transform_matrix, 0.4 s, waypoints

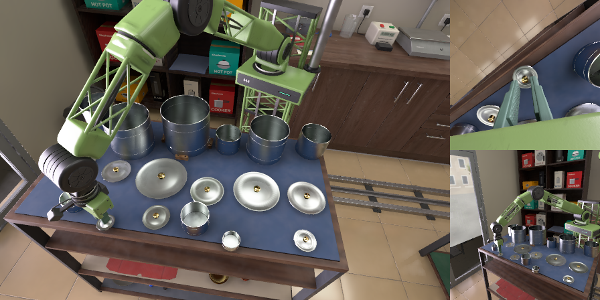R 1064 -106 938, 1 0 -100, 0 -100 0, 21. Base. Camera 1196 339 1610, -62 -30 -72, -49 87 6
matrix: 1.000 0.000 0.007 1.064 0.000 -1.000 0.002 -0.106 0.007 -0.002 -1.000 0.938; gripper: 0.021
base: 0.000 0.000 0.000

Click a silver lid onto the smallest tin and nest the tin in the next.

matrix: 1.000 0.000 0.004 1.064 0.000 -1.000 0.003 -0.106 0.004 -0.003 -1.000 0.946; gripper: 0.028
